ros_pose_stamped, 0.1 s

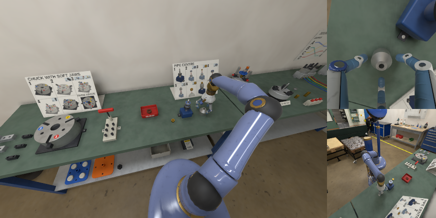R 558 -219 61, 1 -1 -100, 99 13 1, 74, tips 0 -44 147, 39 23 146, -39 22 146. Base. Head -5 47. Camera 20 144 667, 68 -6 -73, -9 -100 0
pose: {position: {x: 0.5583, y: -0.2191, z: 0.0612}, orientation: {x: 0.661, y: 0.751, z: 0.000, w: 0.004}}
gripper: {position: 0.0736}
thumb: {thumb_x: 0.0000, thumb_y: -0.0444, thumb_z: 0.1466}
index: {index_x: 0.0390, index_y: 0.0226, index_z: 0.1464}
middle: {middle_x: -0.0390, middle_y: 0.0224, middle_z: 0.1464}
base: {forward: 0.0000, left: 0.0000, turn_left: 0.000}
head: {pan: -0.093, tilt: 0.822}

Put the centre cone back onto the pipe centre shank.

pose: {position: {x: 0.5585, y: -0.2190, z: 0.0354}, orientation: {x: 0.661, y: 0.751, z: 0.001, w: 0.005}}
thumb: {thumb_x: 0.0000, thumb_y: -0.0450, thumb_z: 0.1468}
index: {index_x: 0.0395, index_y: 0.0232, index_z: 0.1464}
